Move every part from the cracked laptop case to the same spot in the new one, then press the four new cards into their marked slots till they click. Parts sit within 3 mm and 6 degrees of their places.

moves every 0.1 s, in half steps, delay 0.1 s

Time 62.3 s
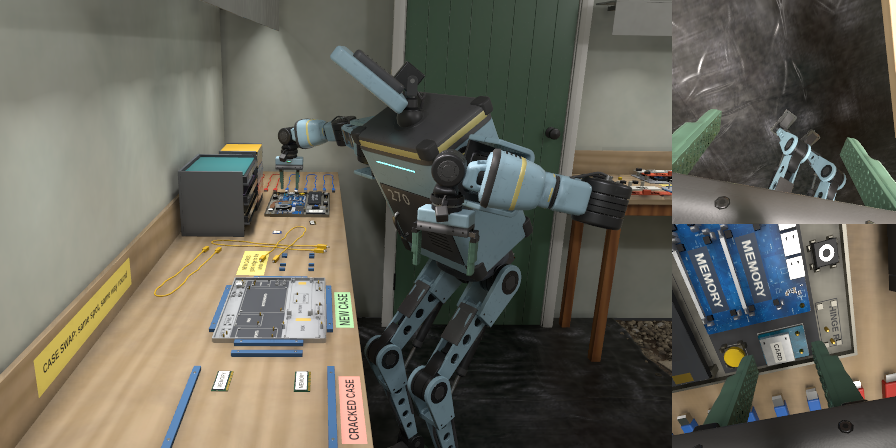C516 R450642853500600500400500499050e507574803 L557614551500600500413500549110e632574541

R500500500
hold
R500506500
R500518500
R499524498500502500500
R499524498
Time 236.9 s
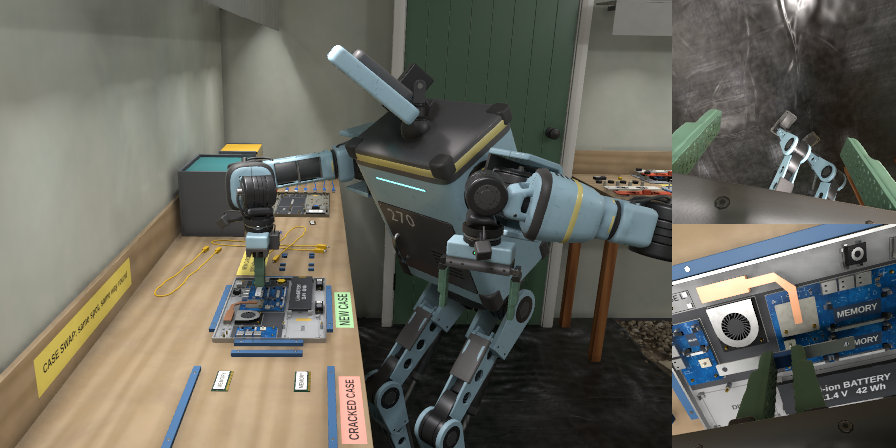C516 R458633567500600501497499600015e439586644 L564614497500600500409500542110e639574493

R518526448
R509526471e510506475
R502522490
R499512498
hold
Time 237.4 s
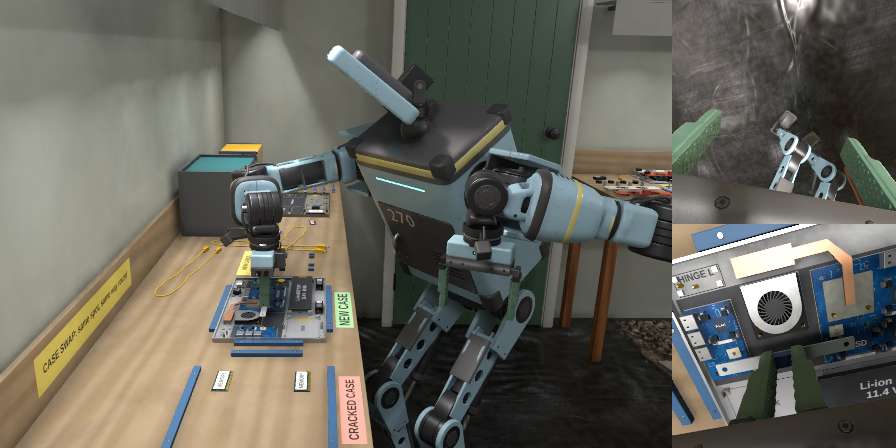C516 R461639557500600501497499600015e444589632 L564614497500600500409500542110e639574493

hold
R501510502502498499500
R501520502
R500522500
R500518500
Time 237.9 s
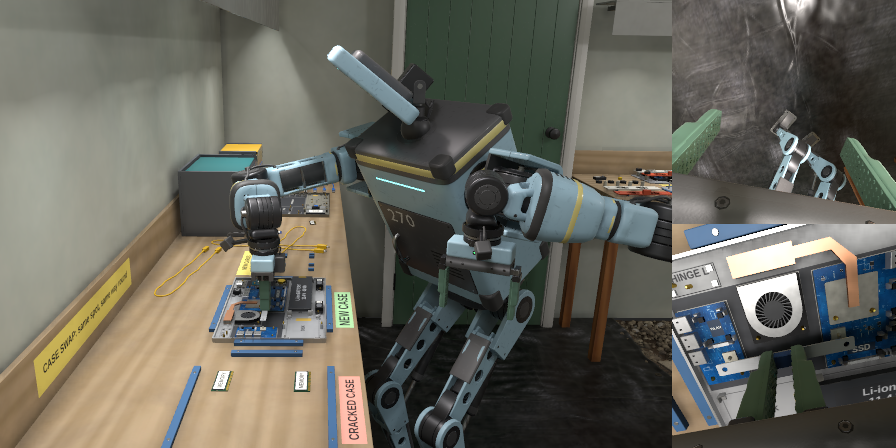C516 R461642557500600501496499600015e444590632 L564614497500600500409500542110e639574493

R500516500
R500514500
R500512500
R500512500
hold
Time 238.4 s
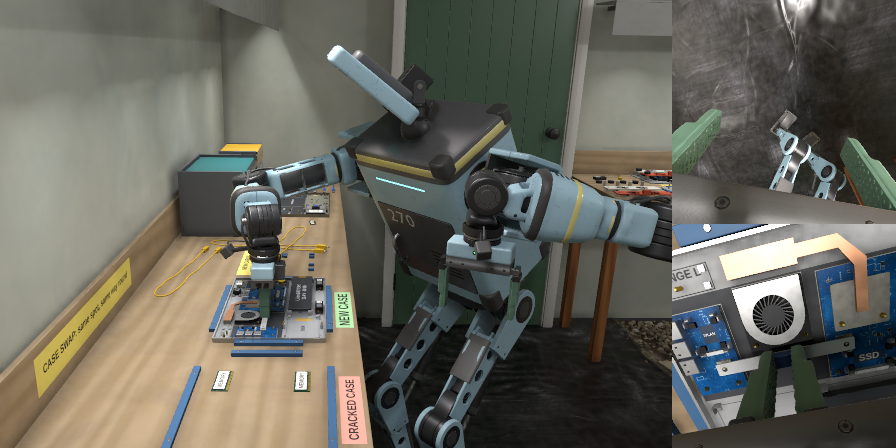C516 R461646557500600501496499600015e444592632 L564614497500600500409500542110e639574493

hold
hold
R500500500500500500510
R500500500500500500509
hold
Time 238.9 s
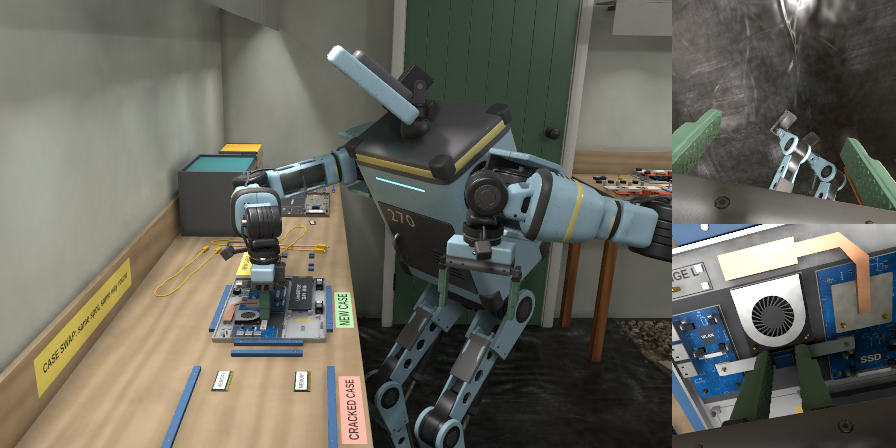C516 R461646557500600501496499600025e444593632 L564614497500600500409500542110e639574493

hold
R500494500
R500482500
R500466503
R497454508
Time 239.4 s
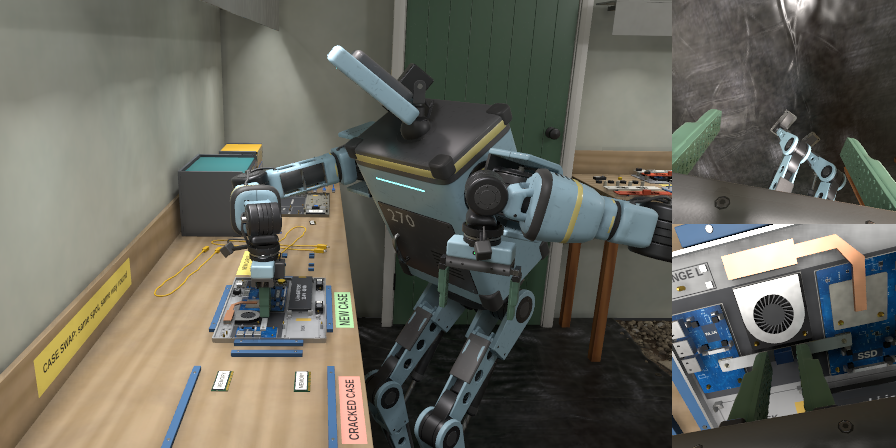C516 R461643557500600501496499600024e444592632 L564614497500600500409500542110e639574493

R488454532
R475470566e473482567
R469484593e470488594
R466488602e475494603
R470490604500500500500e482494608
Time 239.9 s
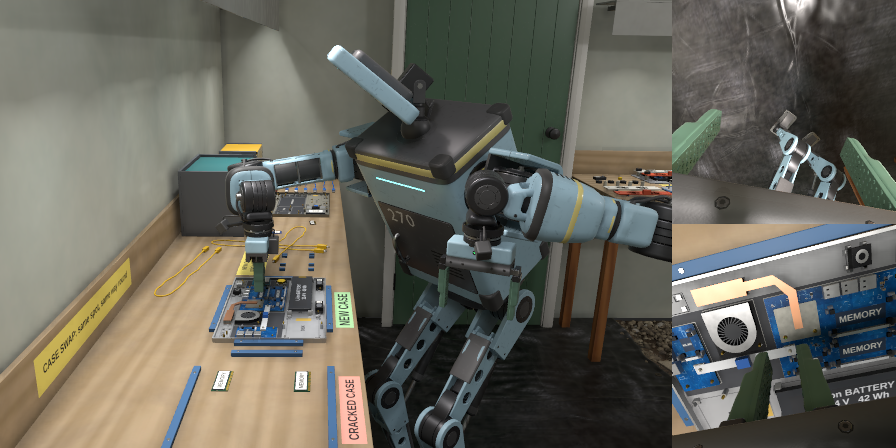C516 R456635573500600501496499600024e439587645 L563614497500600500409500542110e639574493

R473490604
R479490605
R483492606
R486492607
R489492607
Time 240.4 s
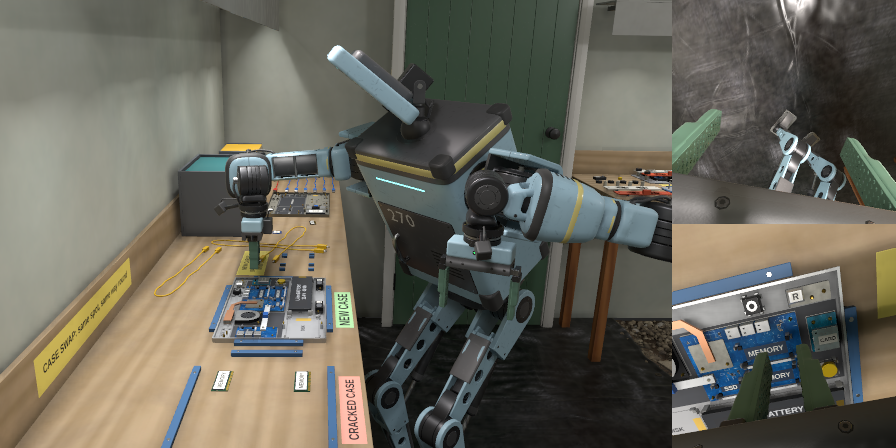C516 R449632602500600500496500600024e437586674 L564614497500600500409500542110e639574493

R491494607
R494494607
R499494606500502500500
R500494605
R503496608
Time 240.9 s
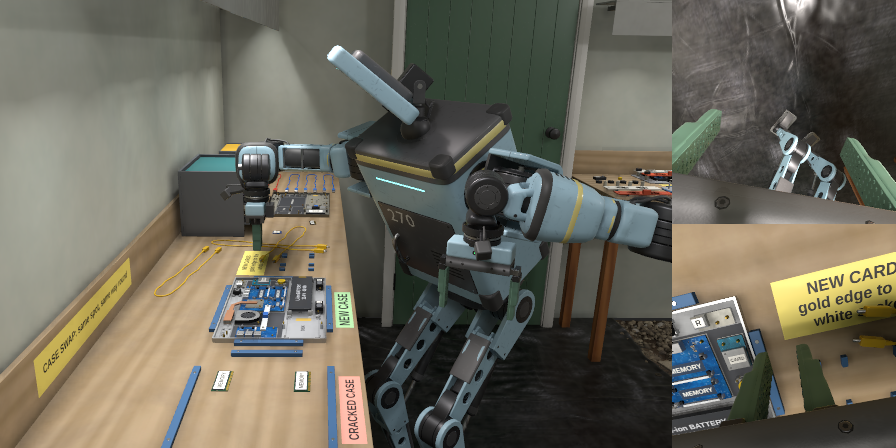C516 R448630631500600500497500600024e447582705 L563614497500600500409500542110e639574493

R503496608
R504496610
R506498608
R504498607e605470574
R507498607e610478564
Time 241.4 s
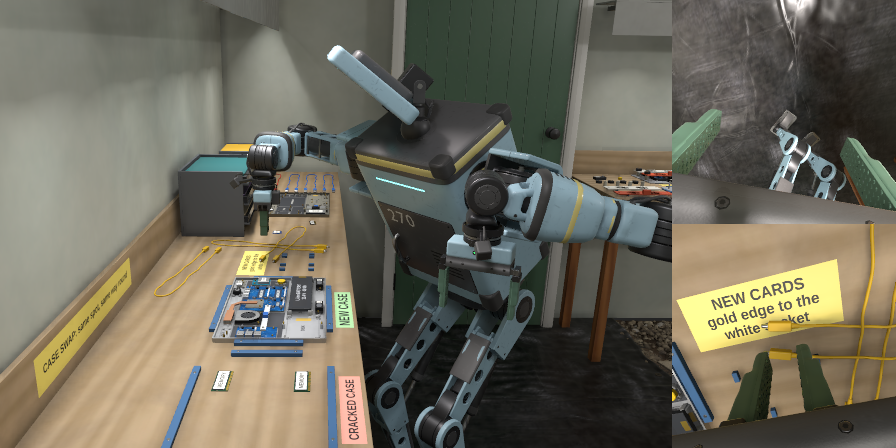C516 R449630661500600500497500600024e470573732 L564614497500600500409500542110e639574493

R508498608e612478551
R507500607
R507500607
R506500608
R504502610e588490511
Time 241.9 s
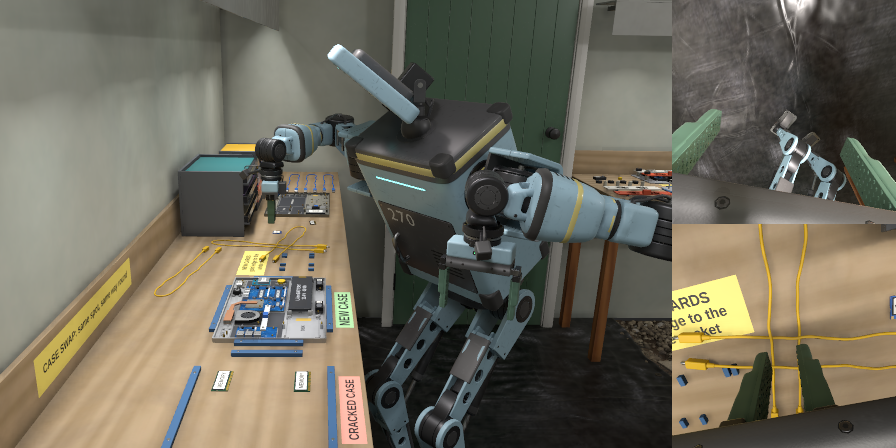C516 R451629691501600500497500600024e501566746 L564614497500600500409500542110e639574493

R503502608e580498508
R503502608e568496503
R500502608e552496500
R497502608e541500499
R496504609e531504500
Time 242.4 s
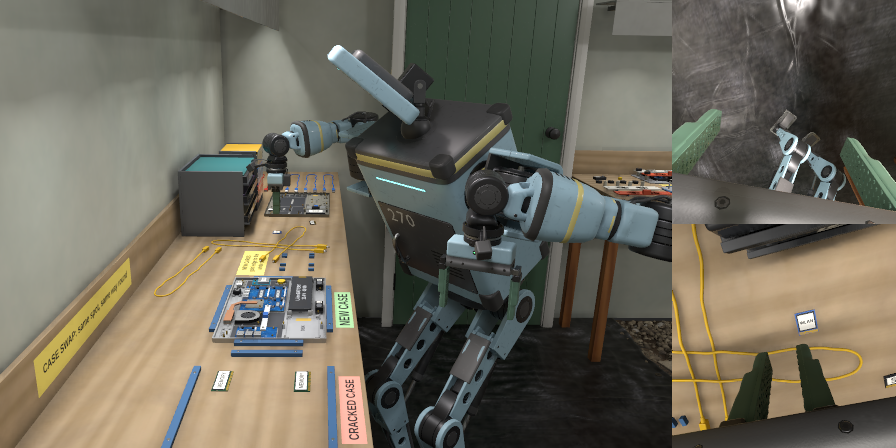C516 R451630720501600499497501600024e521565747 L564614497500600500409500542110e639574493

R494506607
R490506606
R486506607503502500500
R483506606e486510502
R479506605e471518503
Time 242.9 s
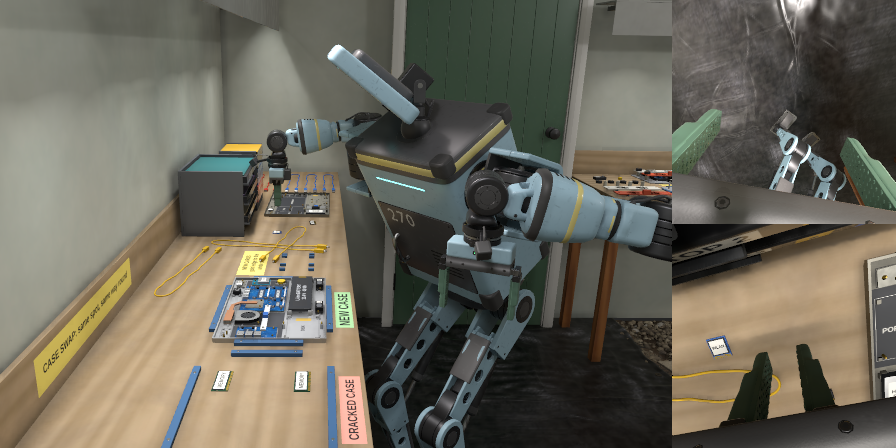C516 R448632750501600499498501600024e525565747 L564614497500600500409500542110e639574493

R475508603
R469508600
R467508597
R468514585
R474522565
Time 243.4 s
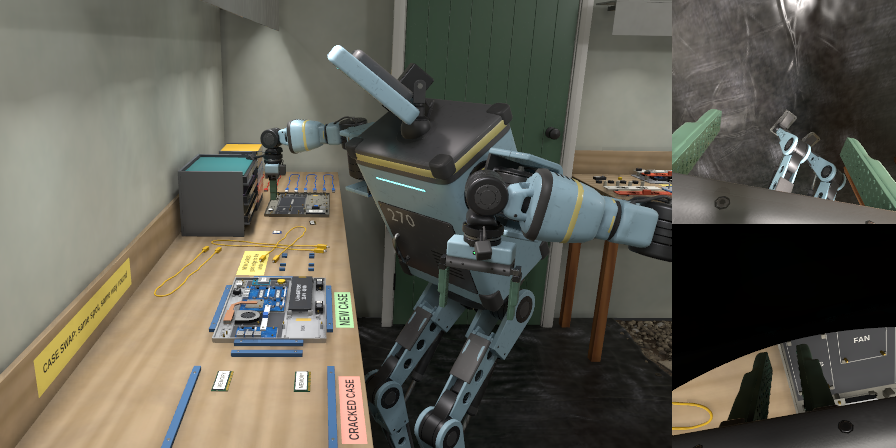C516 R441634778501600499498501600024e513569748 L564614497500600500409500542110e639574493

R481524542
R490524519
R495518504
hold
R499502498500500500500
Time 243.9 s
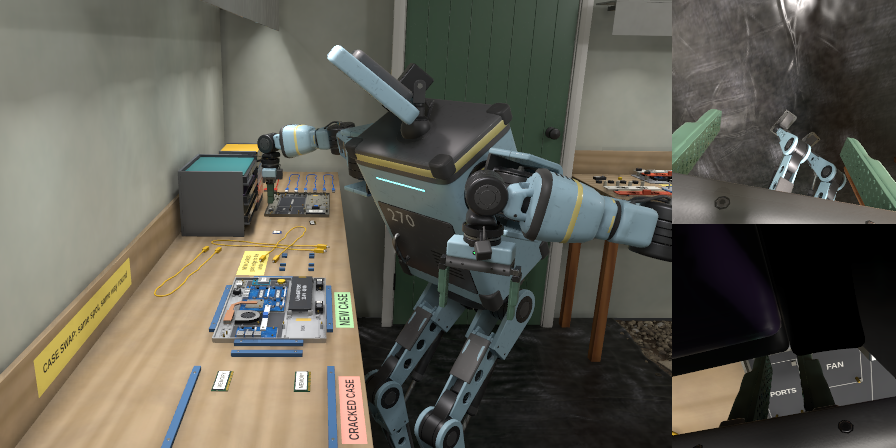C516 R438639786500600500498500600024e503573747 L564614497500600500409500542110e639574493

R499500498
hold
R499506498
R499518498500498500500
R499526498500496500500
R499524498
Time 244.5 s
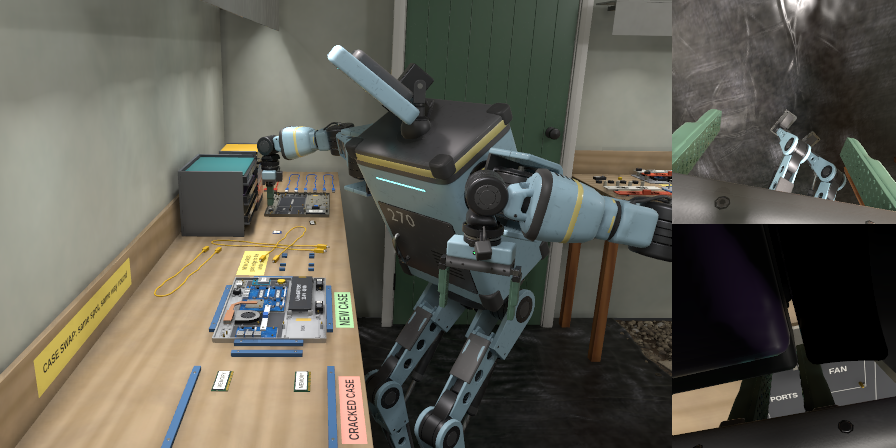C516 R438642785500600500497500600024e503574747 L564614497500600500409500542110e639574493

R500520500
R500516500
R500512500
hold
hold
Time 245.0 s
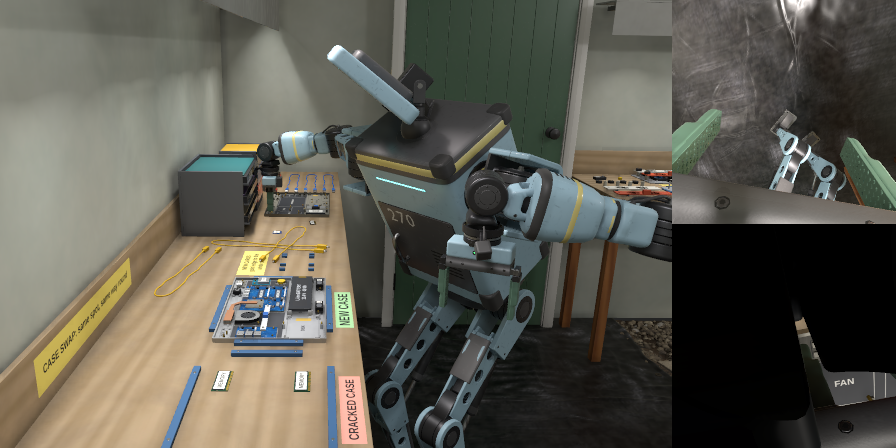C516 R438647785500600500496500600024e502576746 L564614497500600500409500542110e639574493

R500500500500500500489
hold
hold
hold
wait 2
R500488500
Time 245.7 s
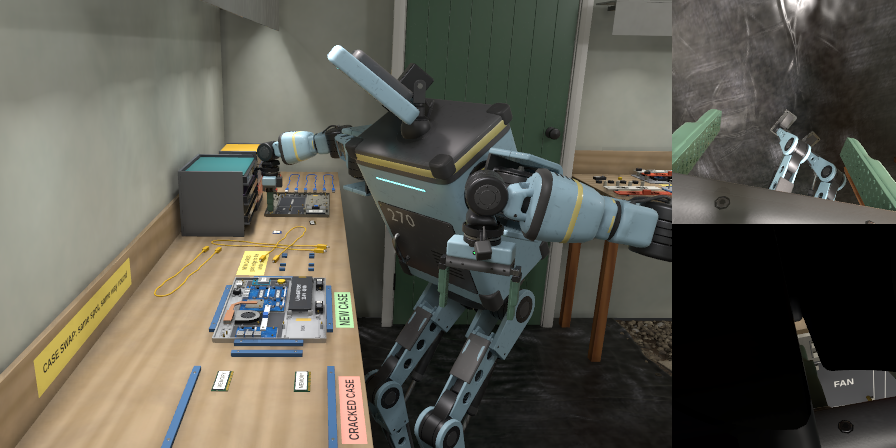C516 R438647785500600500496500600017e502576746 L564614497500600500409500542110e639574493

R500474500
R503458495
R506450482
R515462453e545484506
R525480421
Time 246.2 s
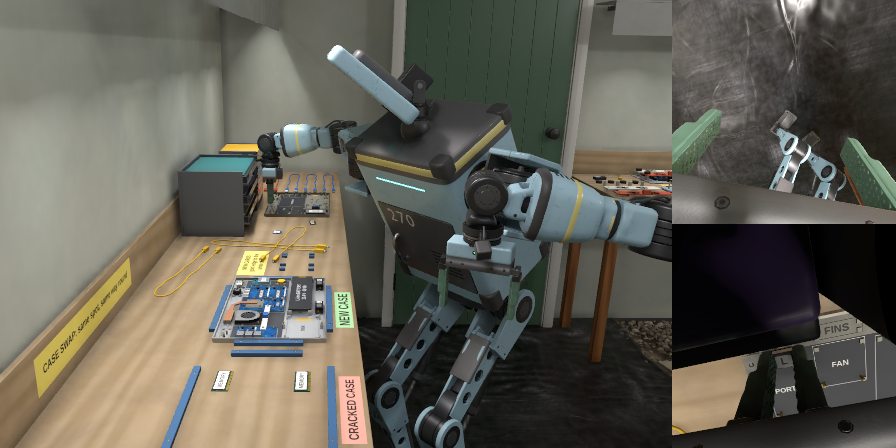C516 R439637782500600500496500600017e505572747 L563614497500600500409500542110e639574493

R529488404
R530490396
R525490394
R521492392e536490499
R517492391e523498499
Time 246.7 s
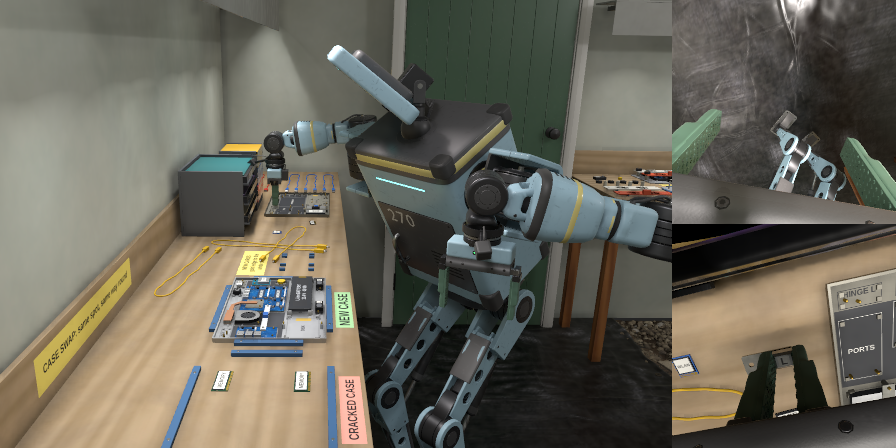C516 R446634755500600501496499600017e521567748 L564614497500600500409500542110e639574493

R513492392
R510494392
R506494390
R502494388e474500501
R499494391e464502501
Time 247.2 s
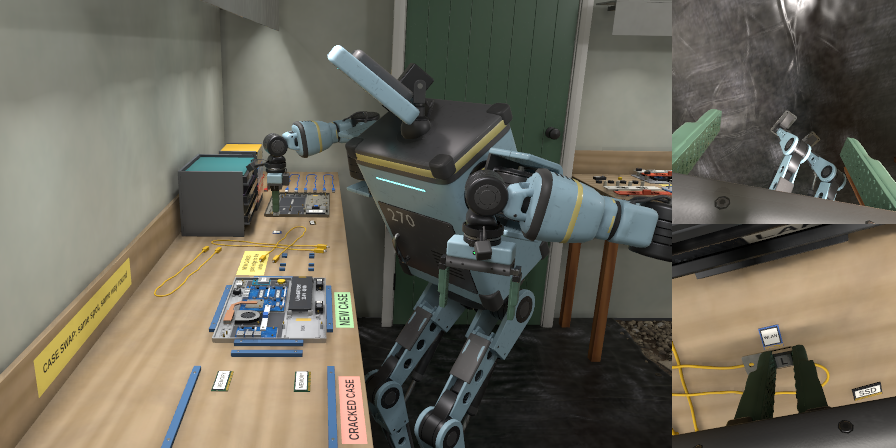C516 R449632726500600501496499600017e523564747 L564614497500600500409500542110e639574493

R497494392e453504501
R494496392e438506498
R492496392e424510494
R489496391e416512490
R489498391e405514481
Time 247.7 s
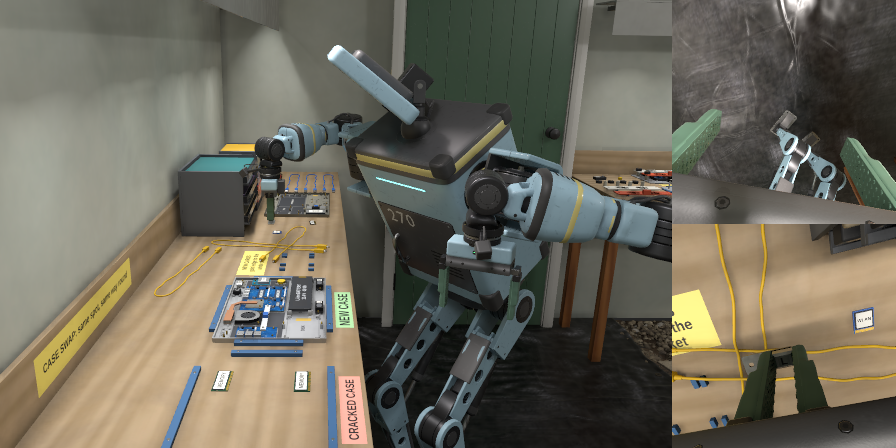C516 R448630696501600501496499600017e508566747 L564614497500600500409500542110e639574493

R486498391e400516475
R484498392e394524465
R486498394
R484498392
R484500392
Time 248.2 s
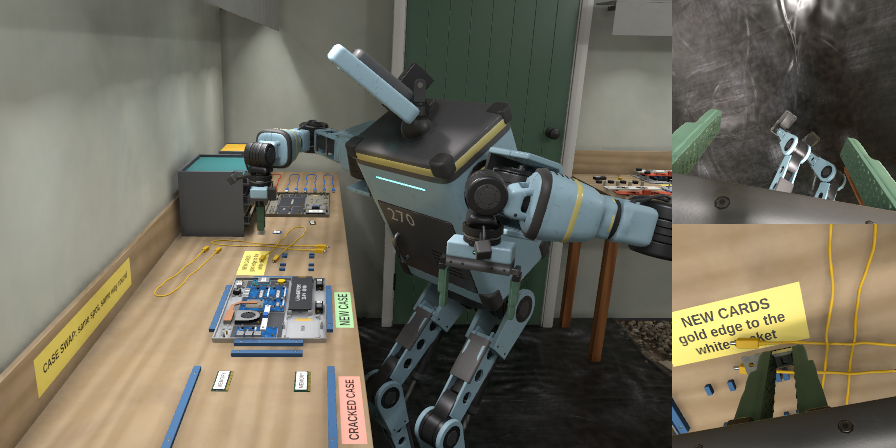C516 R445630667501600501496499600017e480571738 L564614497500600500409500542110e639573493

R484498392
R483500394
R483502394
R484502392
R487500393
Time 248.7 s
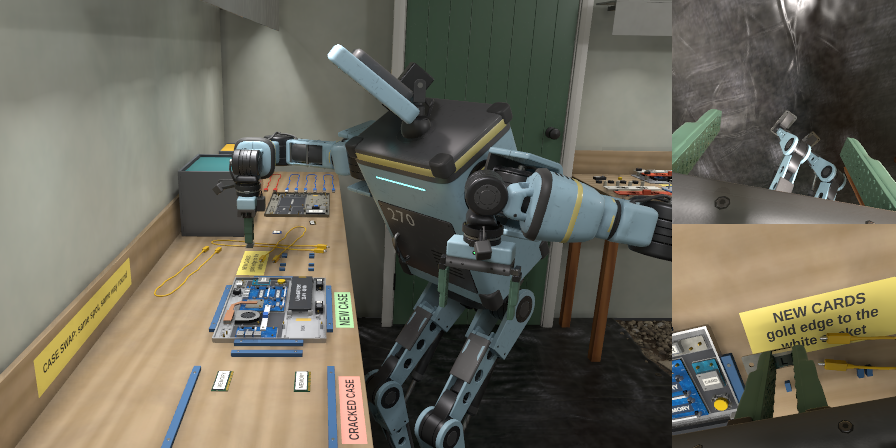C516 R440630637501600501496499600017e453579716 L564614497500600500409500542110e639573493

R487500393
R487502393
R489504394e464508399
R490504393e471504396
R493504393e480504396
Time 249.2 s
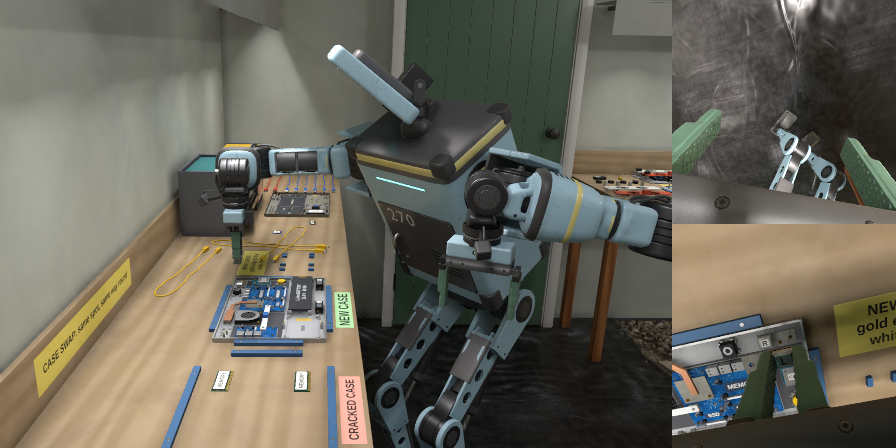C516 R437630608501600501496499600017e439584687 L563614497500600500409500542110e639574493

R496506393
R499506393
R501506394
R503506392
R506506393
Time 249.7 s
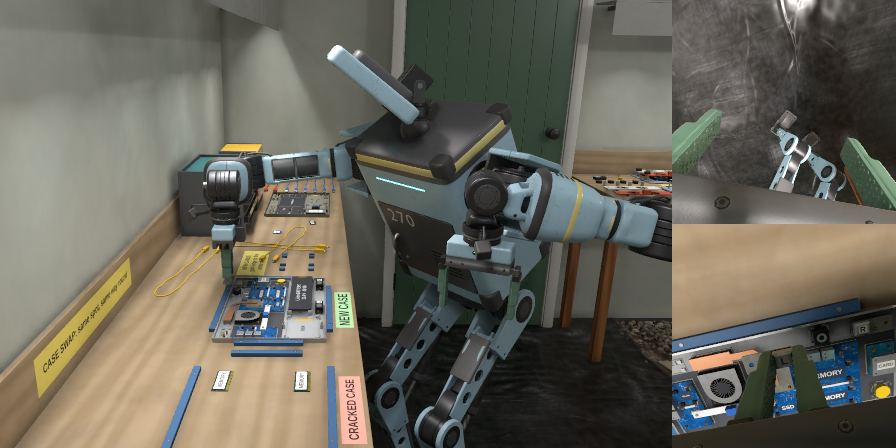C516 R436632578501600501496499600017e437585657 L563614497500600500409500542110e639574493

R510508394e524492398
R514508396
R515508400
R514516417
R509524440
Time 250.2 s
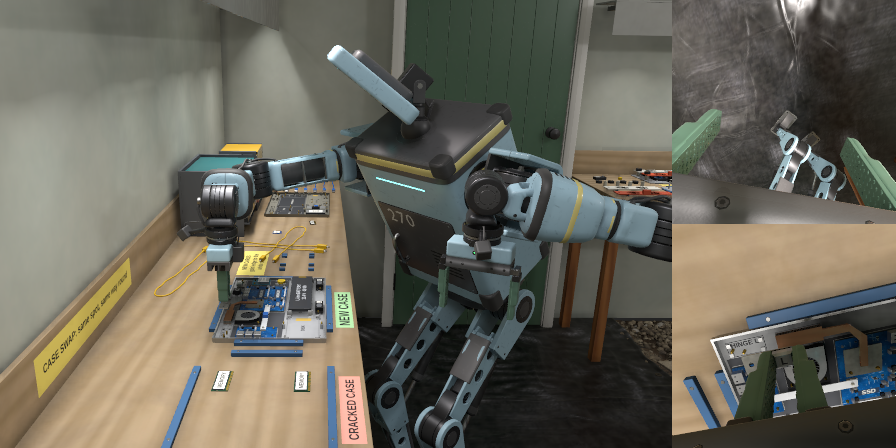C516 R440634550500600501496499600017e445584628 L564614497500600500409500542110e639574493

R506528466
R501524489
R499514498
hold
R500500500
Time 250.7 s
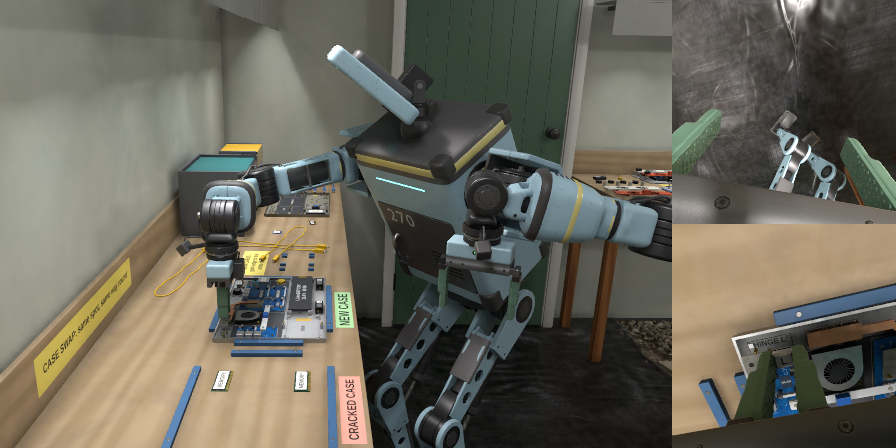C516 R441639543500600501496499600017e450587620 L563614497500600500409500542110e639574493

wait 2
R500508500
R500518500
R500522500
R500518500
R500514500
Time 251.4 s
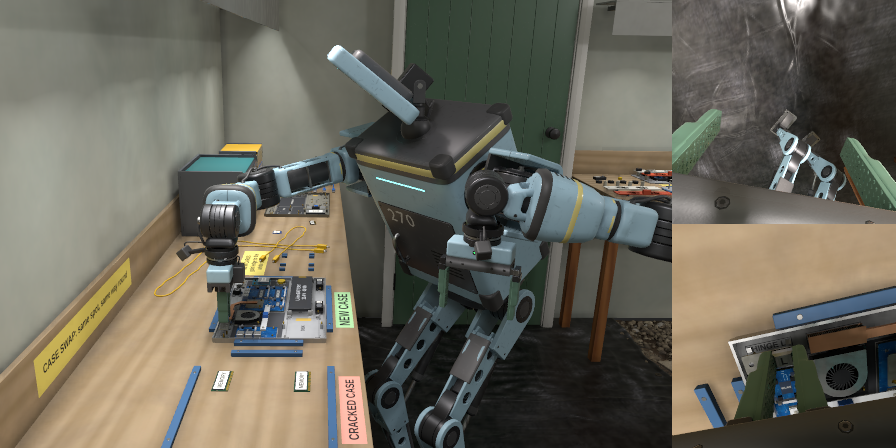C516 R441643543500600501496499600017e450588620 L564614497500600500409500542110e639574493

R500514500
R500512500
R500510500
R500506500
hold
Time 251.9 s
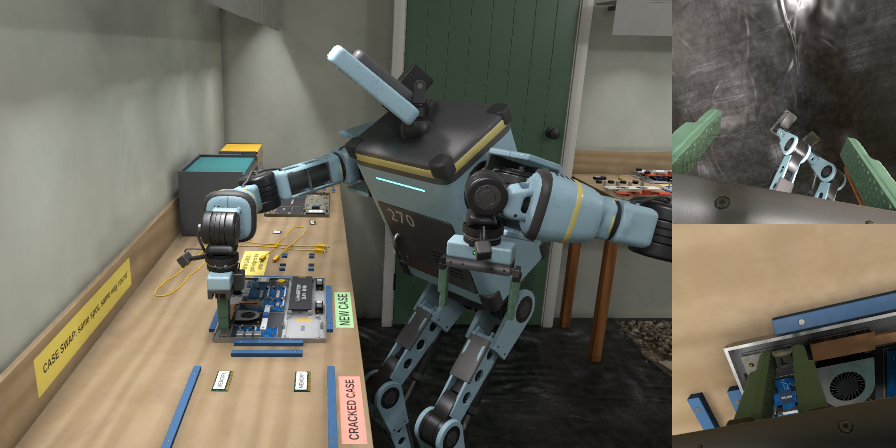C516 R441646543500600501496499600017e450590620 L564614497500600500409500542110e639574493

hold
R500500500500502500510
R500500500500502500506
hold
hold
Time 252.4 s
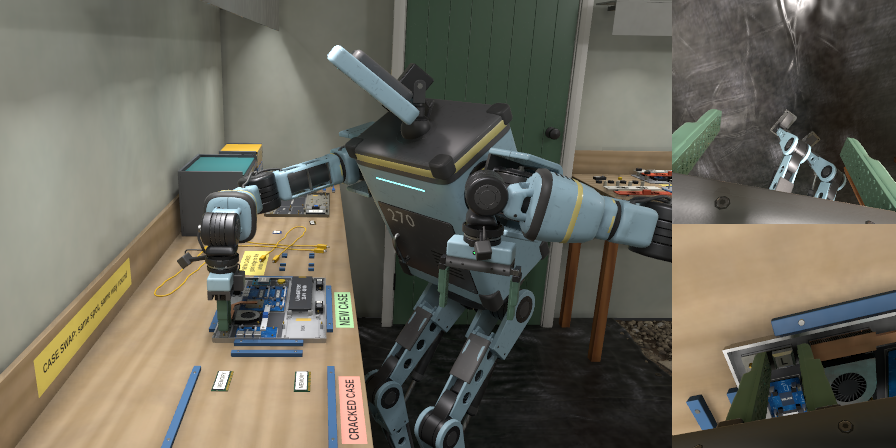C516 R441646543500600501497499600023e450590620 L564614497500600500409500542110e639574493

R500494500
R500484500
R498468501
R500454506e491470505
R502452527500494500500
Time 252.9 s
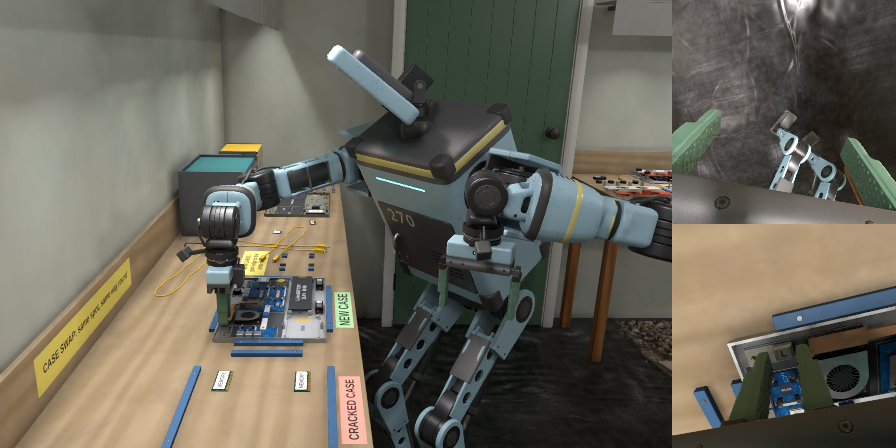C516 R441641544500600501497499600023e450589620 L564614497500600500409500542110e639574493

R505464564500486500500
R505478593500482500515
R506486605502480499500
R508490608502478499500
R508490608502478499500
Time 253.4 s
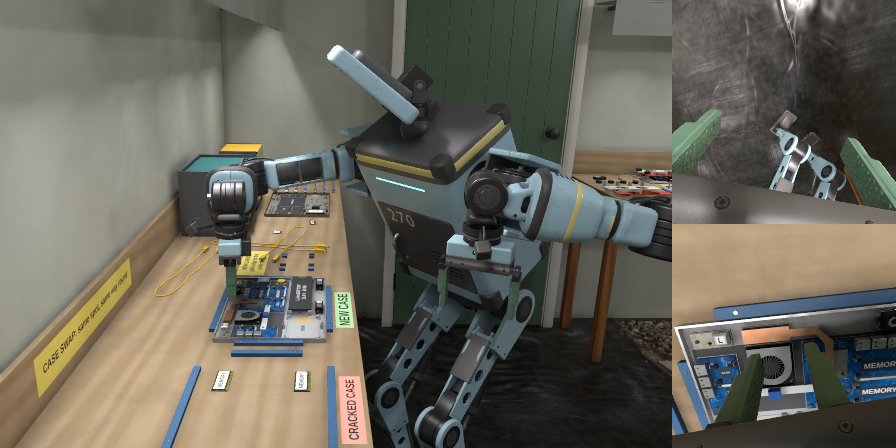C516 R442634565500600501482499598038e441586638 L563614497500600500409500542110e639574493

R508492608502480499500e482494605
R508492608500480497500
R507492607502478499500
R507492610502478499500
R507492610500478500500
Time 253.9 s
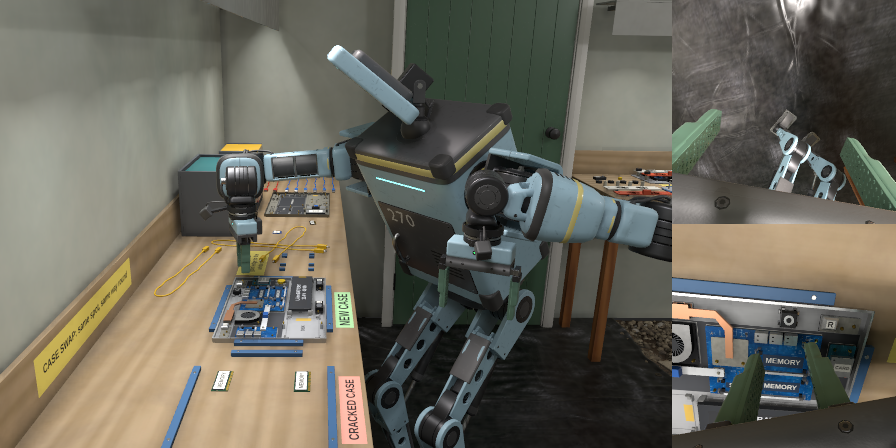C516 R444631594500600501463499593038e436585667 L564614497500600500409500542110e639574493

R507494610500478500500
R508494608502480499500
R508494608502480499500
R507496610502478499500
R506496608502478499500
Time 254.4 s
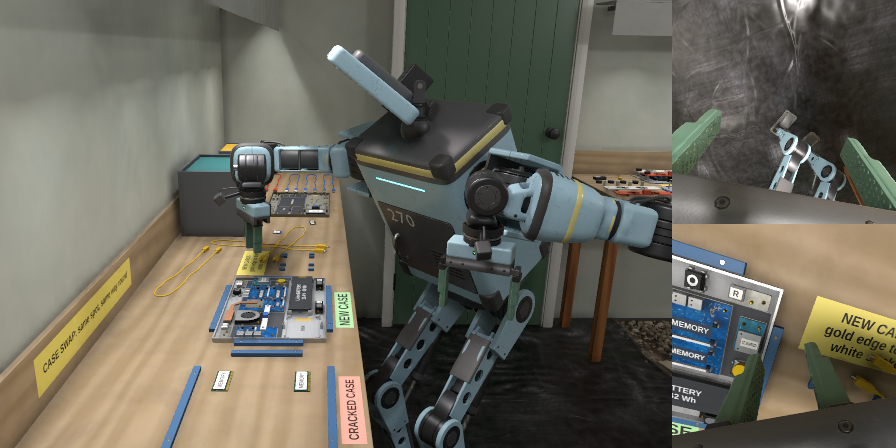C516 R446629624500600500445500584038e443583698 L564614497500600500409500542110e639574493

R507496607500480500500
R508496608500480500500
R508496608500480500500
R506496608503480500500
R506498608503478500500e603474578
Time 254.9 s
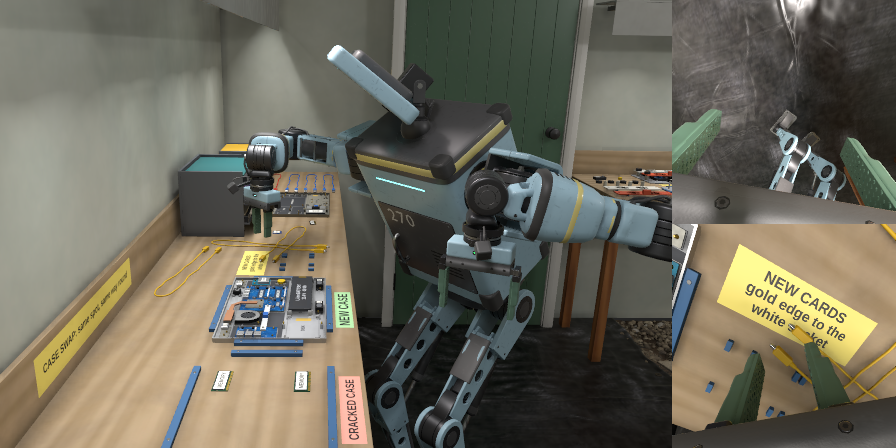C516 R448628654500600500430500571038e463576727 L564614497500600500409500542110e639574493

R507498607500478500500
R507498607500480500500
R508500611503478500500
R507500610503478500500
R507500607500480500500e603490522
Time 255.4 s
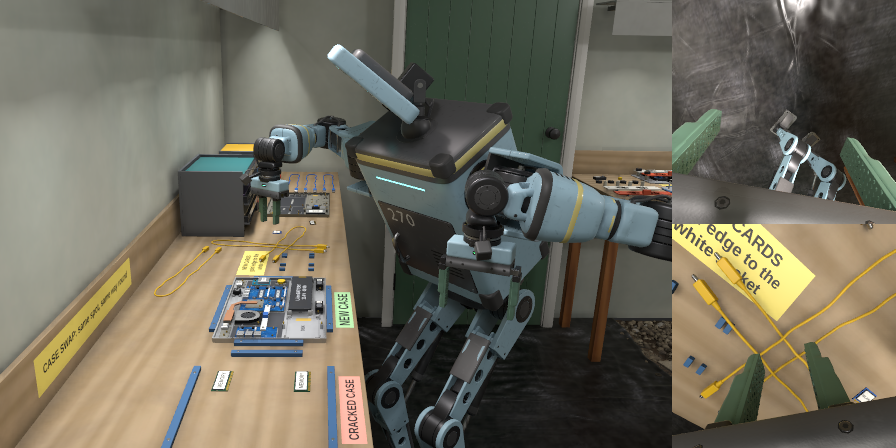C516 R450628683500600500417500555038e494568744 L564614497500600500409500542110e639574493

R508500608500478500500e597496515
R508500608500478500500e585496507
R506502608503478500500e574494503
R506504608503478500500e560498499
R507502607502480499500e551500498
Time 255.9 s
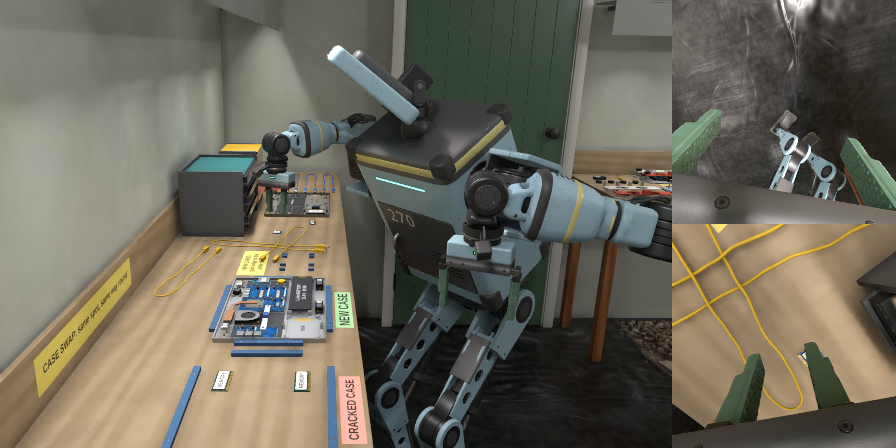C516 R452628713500600500407500538038e519566748 L564614497500600500409500542110e639574493

R508502608500480500500e544500496
R508504608501478502500e537506497
R508504608503478500500e527506498
R508506608502478499500e514506498
R508506608500478500500e507506499
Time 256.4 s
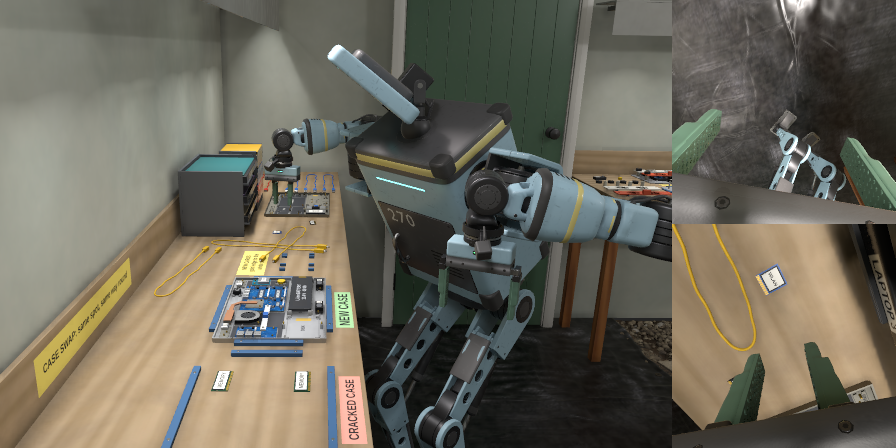C516 R454629743500600500402500519038e530567747 L564614497500600500409500542110e639574493

R507506607500478500500e498510501
R507506607503478500500
R506508605503478500500
R506508605501480502500
R505512593500482500500
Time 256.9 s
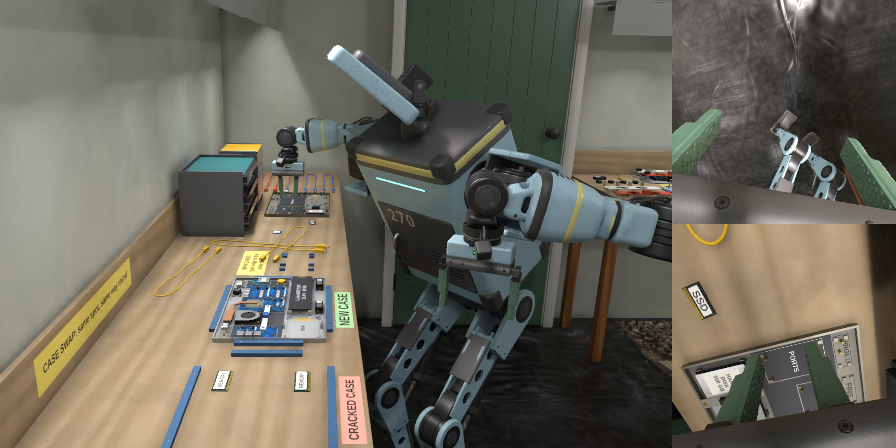C516 R456631772500600499400500499038e529569747 L564614497500600500409500542110e639574493

R503520568502484499500
R501524547503490500500
R498524523501496502500
R500518506
hold
